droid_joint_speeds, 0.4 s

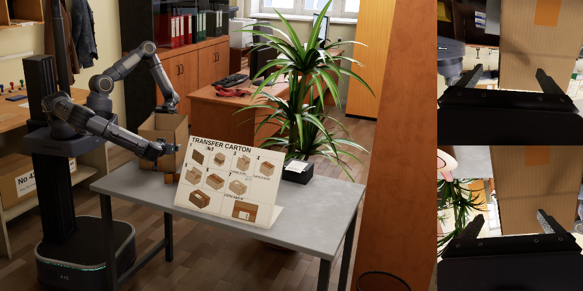R joints 37 72 40 68 14 69 64, 555 -107 157, -8 96 -25, -100 -8 1, 110. L joints 50 47 15 102 37 70 32, 398 216 158, 8 -96 -26, 100 8 0, 110. Torso joints 562. Base. Camera 1272 -1899 932, -23 90 -37, 97 26 2

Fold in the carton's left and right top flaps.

[-0.03, 0.00, 0.00, 0.05, 0.01, -0.07, 0.00, 0.00, -0.04, 0.01, 0.02, 0.04, 0.04, -0.07, 0.00, 0.00, 0.000, 0.000, 0.000, 0.000]
